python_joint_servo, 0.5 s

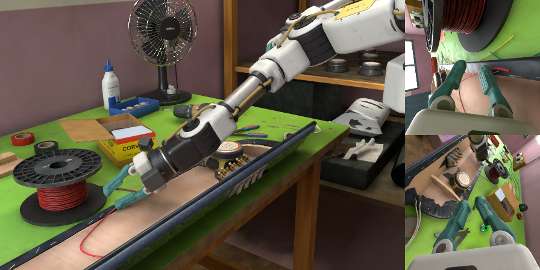R joints 46 81 66 96 -1 43 -159, 484 9 209, -6 92 -39, 52 37 77, 9. L joints -19 104 -61 85 9 -17 -5, 526 506 41, 52 70 -49, -30 -39 -87, 21. Torso joints 731. Camera -52 956 423, 59 -73 -35, -78 -62 -3
right.servo_j([0.809, 1.409, 1.157, 1.674, -0.022, 0.757, -2.770])
right.gripper.move(0.009)
left.servo_j([-0.332, 1.821, -1.065, 1.476, 0.149, -0.291, -0.083])
left.gripper.move(0.021)
torso.move(0.731)

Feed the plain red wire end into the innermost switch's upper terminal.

left.servo_j([-0.528, 1.809, -1.031, 1.589, 0.206, -0.260, -0.074])
